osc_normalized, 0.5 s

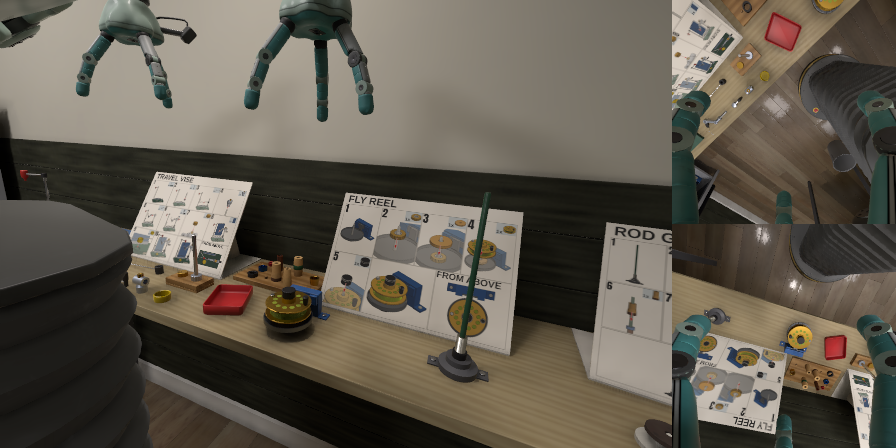R 440 -109 434, 0 0 -100, 0 100 0, 142, tips 0 -82 147, 71 41 147, -71 41 147. L 374 259 456, 0 0 -100, 0 -100 0, 142, tips 0 82 147, 71 -41 147, -71 -41 147. Base. Camera 109 -389 378, 79 56 -24, 58 -81 5

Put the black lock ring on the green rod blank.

[-0.002, 0.008, 0.002, 0.000, 0.000, 0.000, -1.00, 0.000, 0.000, 0.000, 0.000, 0.000, 0.000, 0.000, 0.000, 0.000, -0.002, 0.008, 0.000, 0.000, 0.000, 0.000, -1.00, 0.000, 0.000, 0.000, 0.000, 0.000, 0.000, 0.000, 0.000, 0.000, 0.233, 0.730, -0.099]
